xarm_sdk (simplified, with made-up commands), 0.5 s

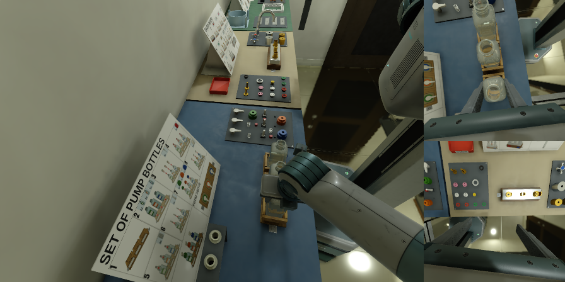R 439 -381 277, 0 0 -100, 0 -100 0, 128. L 382 455 77, 4 -23 -97, -99 -17 0, 52. Base. Camera 442 742 662, 28 -58 -77, -93 -36 -7
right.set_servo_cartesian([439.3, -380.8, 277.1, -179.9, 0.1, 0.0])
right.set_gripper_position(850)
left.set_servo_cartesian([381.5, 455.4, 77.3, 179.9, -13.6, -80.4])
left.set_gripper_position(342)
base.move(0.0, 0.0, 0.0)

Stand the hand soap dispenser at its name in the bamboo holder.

right.set_servo_cartesian([439.6, -380.7, 276.9, -179.9, 0.1, 0.0])
left.set_servo_cartesian([381.7, 454.9, 76.1, 179.9, -13.8, -80.4])
left.set_gripper_position(507)
base.move(0.0, -0.1, 0.0)
